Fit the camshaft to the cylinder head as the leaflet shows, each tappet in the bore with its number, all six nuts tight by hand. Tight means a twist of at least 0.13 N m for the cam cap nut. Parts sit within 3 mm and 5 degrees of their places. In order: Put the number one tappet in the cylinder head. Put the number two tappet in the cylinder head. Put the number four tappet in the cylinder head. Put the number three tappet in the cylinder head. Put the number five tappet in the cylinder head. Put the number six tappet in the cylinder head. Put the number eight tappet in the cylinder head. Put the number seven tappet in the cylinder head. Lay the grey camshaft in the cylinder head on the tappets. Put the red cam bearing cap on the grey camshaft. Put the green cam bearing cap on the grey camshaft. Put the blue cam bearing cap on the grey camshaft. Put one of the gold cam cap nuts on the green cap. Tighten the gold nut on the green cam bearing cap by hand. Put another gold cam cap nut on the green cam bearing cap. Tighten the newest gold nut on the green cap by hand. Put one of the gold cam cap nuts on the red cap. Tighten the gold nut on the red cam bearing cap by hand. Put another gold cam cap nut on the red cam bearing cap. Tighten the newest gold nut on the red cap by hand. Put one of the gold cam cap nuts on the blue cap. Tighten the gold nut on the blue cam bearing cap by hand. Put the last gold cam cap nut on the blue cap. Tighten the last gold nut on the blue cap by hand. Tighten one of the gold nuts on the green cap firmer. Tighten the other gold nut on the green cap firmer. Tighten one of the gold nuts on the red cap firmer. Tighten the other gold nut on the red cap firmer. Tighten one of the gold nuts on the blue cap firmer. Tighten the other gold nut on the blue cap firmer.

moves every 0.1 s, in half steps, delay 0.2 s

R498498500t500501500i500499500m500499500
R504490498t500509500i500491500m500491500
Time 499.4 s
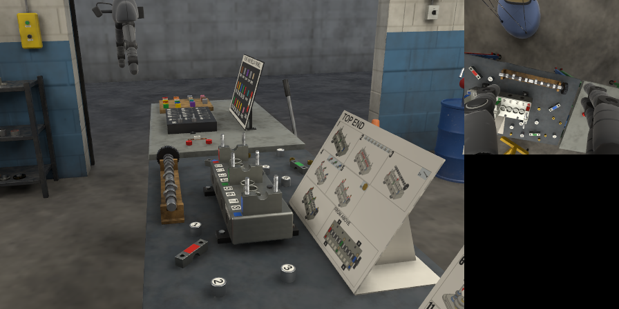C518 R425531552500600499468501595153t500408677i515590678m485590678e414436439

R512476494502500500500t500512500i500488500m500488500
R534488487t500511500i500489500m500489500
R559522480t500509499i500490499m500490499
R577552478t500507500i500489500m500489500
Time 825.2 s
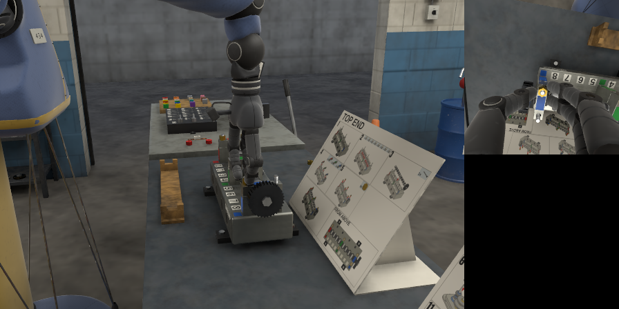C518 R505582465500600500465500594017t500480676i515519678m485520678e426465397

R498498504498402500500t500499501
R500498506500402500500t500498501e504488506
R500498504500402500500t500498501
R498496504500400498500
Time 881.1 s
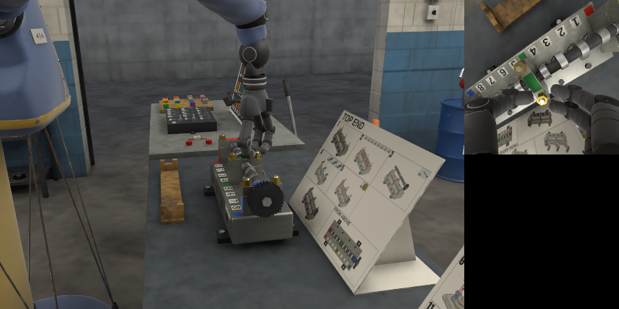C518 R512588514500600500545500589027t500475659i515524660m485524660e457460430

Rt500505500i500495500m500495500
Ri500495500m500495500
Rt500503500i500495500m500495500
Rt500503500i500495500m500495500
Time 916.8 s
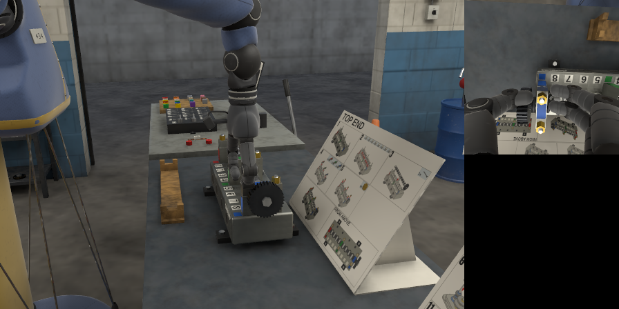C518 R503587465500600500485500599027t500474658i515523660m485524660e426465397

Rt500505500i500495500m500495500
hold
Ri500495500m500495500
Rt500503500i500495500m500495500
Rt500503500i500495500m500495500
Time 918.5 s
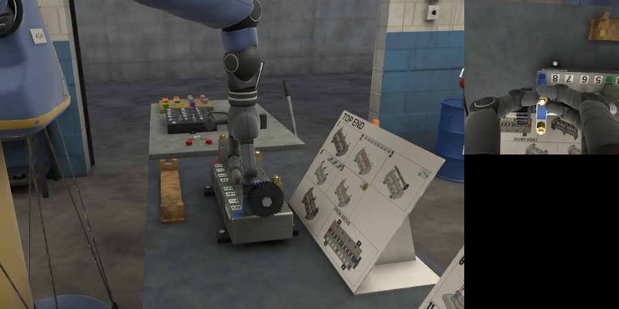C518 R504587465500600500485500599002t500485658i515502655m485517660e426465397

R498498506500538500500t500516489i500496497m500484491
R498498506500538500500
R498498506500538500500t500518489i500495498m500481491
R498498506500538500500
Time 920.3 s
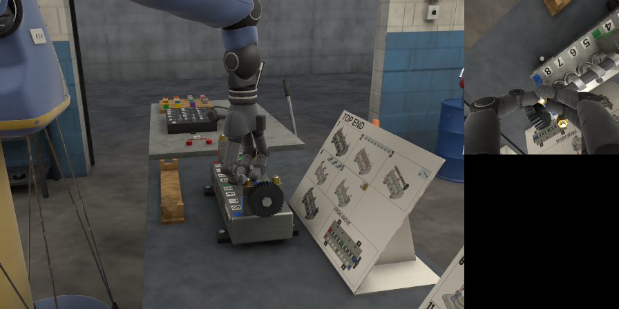C518 R504587466500600500551500586003t500484659i515499655m485518661e426467397

R498490502t500492500i500520504m500506499
R498490502t500495500i500517504m500501499
R498490502
Rm500497500
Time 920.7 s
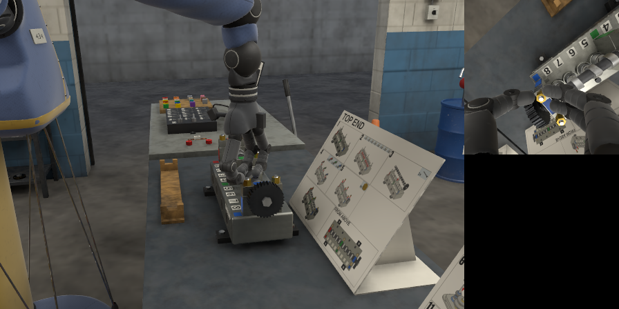C518 R504585467500600500551500586023t500475659i515514657m485526661e426466397

Ri500502501
hold
hold
R492478502t500492500i500509500m500508500
R486458504t500487504i500517508m500517508
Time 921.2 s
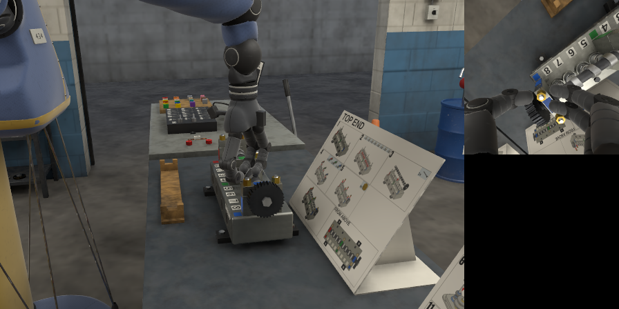C518 R504585467500600500551500586027t500474658i515523660m485524660e426466397

R468438509t500484513i500520516m500520516
R450428515t500486515e469482483
R433426520i500508508m500507508e463480481
R423430522i500502503e461484479
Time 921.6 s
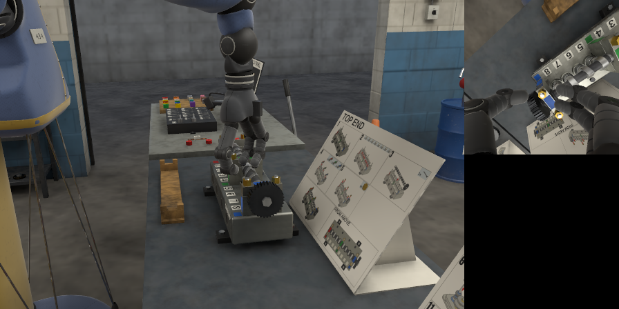C518 R501577467500600500551500586053t500463663i515538668m485538668e423465395

R419436524e461490479
R421438522e461484481
R431446520t500499500e468478487
R442454518e474474493
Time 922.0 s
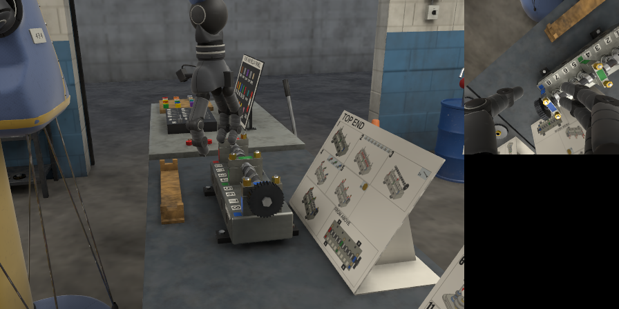C518 R486563471501600500551499586069t500454675i515546677m485545676e414461391

R458468515e482478497
R470478509e484484496
R484488504e490494496
hold
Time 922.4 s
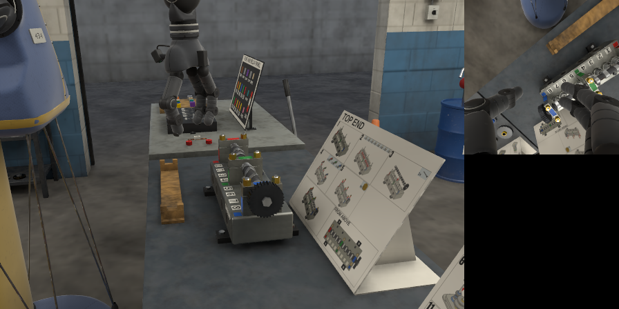C518 R474554474501600500551499586070t500453675i515546677m485545676e409455389

R498498502
hold
hold
hold
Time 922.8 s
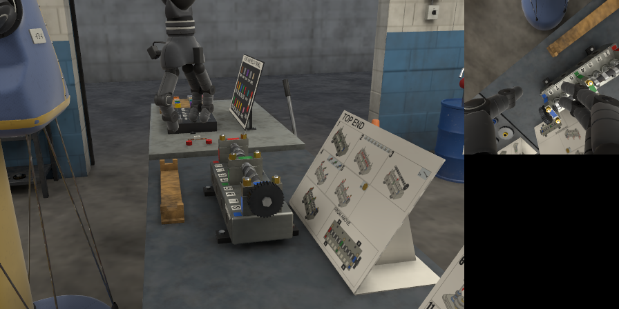C518 R472553475500600500551500586070t500453675i515546677m485545676e408454389

hold
hold
hold
hold
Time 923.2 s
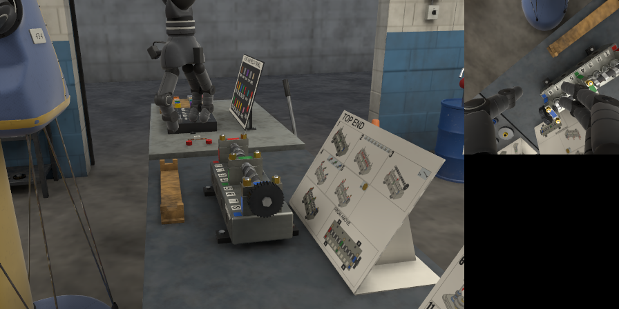C518 R472552475500600500551500586070t500453675i515546677m485545676e408454389

hold
hold
hold
hold
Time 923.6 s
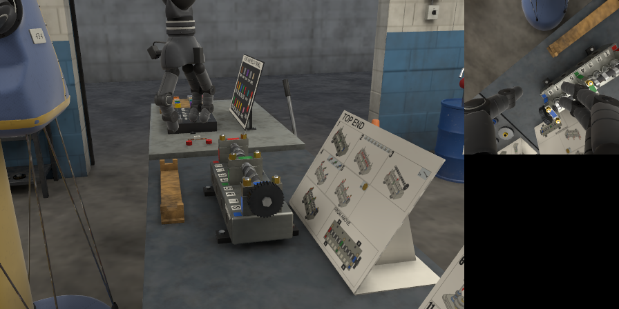C518 R472553475500600500551500586070t500453675i515546677m485545676e408454389

done
